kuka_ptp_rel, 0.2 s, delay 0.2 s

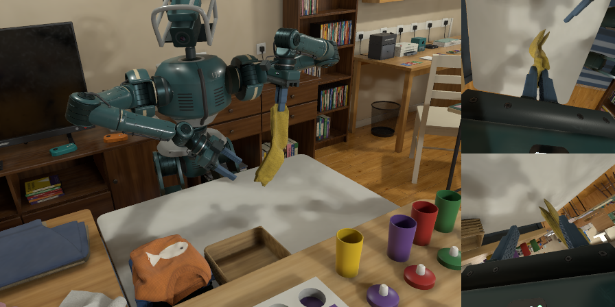R joints 104 39 -120 129 -141 25 -102, 392 12 912, 32 71 -63, -76 59 27, 70. L joints 115 47 -85 105 -65 98 -22, 412 168 1102, 5 -15 -99, -99 -9 -4, 6. Torso joints 339. Base. Camera 1445 -393 1496, -85 32 -42, 37 93 -6

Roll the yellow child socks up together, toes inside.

R: PTP_REL {A1 -0.81, A2 0.03, A3 0.76, A4 0.32, A5 -1.44, A6 0.39, A7 -4.77}
L: PTP_REL {A1 0.34, A2 0.49, A3 -0.02, A4 0.46, A5 -0.03, A6 -0.38, A7 2.08}
L: GRIP(6.5)
SET_torso({t1 -1.8})
